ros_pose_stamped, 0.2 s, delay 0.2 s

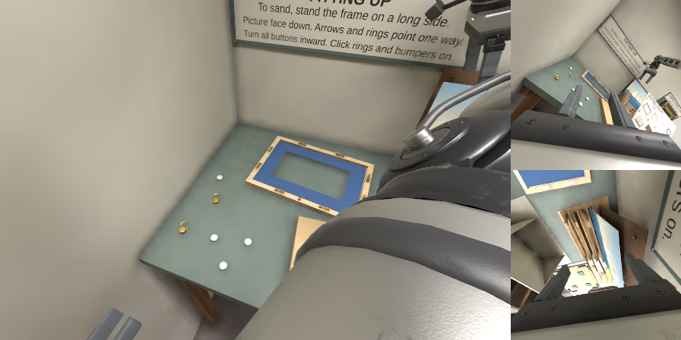R 81 -720 333, -33 -9 -94, 34 -94 -3, 99. L 283 18 151, 35 -94 0, -78 -30 55, 49. Base. Head -47 46. Camera 95 -59 538, 47 -51 -72, -73 -68 0
right_pose: {position: {x: 0.0809, y: -0.7205, z: 0.3333}, orientation: {x: 0.970, y: 0.174, z: -0.172, w: 0.013}}
right_gripper: {position: 0.0991}
left_pose: {position: {x: 0.2834, y: 0.0184, z: 0.1511}, orientation: {x: 0.673, y: -0.218, z: 0.442, w: 0.552}}
left_gripper: {position: 0.0486}
base: {forward: 0.0000, left: 0.0000, turn_left: 0.000}
head: {pan: -0.825, tilt: 0.801}

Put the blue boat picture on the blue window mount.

right_pose: {position: {x: 0.0014, y: -0.7576, z: 0.3285}, orientation: {x: 0.981, y: 0.194, z: 0.015, w: 0.002}}
right_gripper: {position: 0.1081}
left_pose: {position: {x: 0.2831, y: 0.0183, z: 0.1512}, orientation: {x: 0.673, y: -0.218, z: 0.443, w: 0.552}}
